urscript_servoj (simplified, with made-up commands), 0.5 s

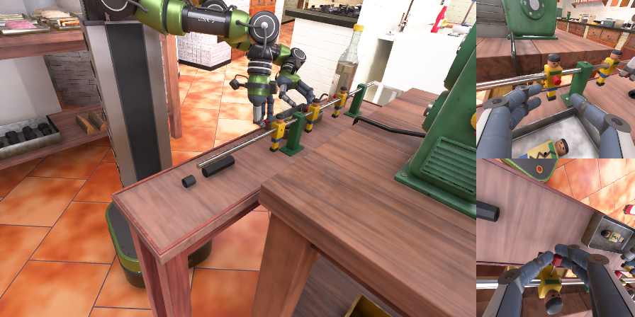R joints -49 30 57 -24 -87 -71, 474 218 116, -6 31 -95, -56 78 29, 4, tips 0 -11 145, 12 7 145, -12 13 147. L joints 64 1 70 64 -112 -15, 424 419 113, 91 -24 -34, -26 -97 0, 43, tips 0 31 145, 12 -29 147, -12 -29 147. Torso joints 830. Base. Camera 983 -238 466, -65 48 -58, 55 83 6
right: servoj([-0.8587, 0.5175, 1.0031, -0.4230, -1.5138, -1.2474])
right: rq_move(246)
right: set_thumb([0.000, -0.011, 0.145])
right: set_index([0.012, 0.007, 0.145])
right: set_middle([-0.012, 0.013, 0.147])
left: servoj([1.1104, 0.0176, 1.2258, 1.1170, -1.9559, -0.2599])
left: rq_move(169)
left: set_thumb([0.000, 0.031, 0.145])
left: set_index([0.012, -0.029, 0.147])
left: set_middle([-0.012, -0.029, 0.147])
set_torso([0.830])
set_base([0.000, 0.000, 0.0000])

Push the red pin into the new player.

right: servoj([-0.8543, 0.5278, 0.9894, -0.4234, -1.5080, -1.2496])
right: rq_move(255)
right: set_thumb([0.000, -0.007, 0.144])
right: set_index([0.012, 0.008, 0.145])
right: set_middle([-0.012, 0.006, 0.144])
left: rq_move(167)
left: set_thumb([0.000, 0.032, 0.145])
left: set_index([0.012, -0.030, 0.146])
set_base([0.000, 0.000, -0.0004])
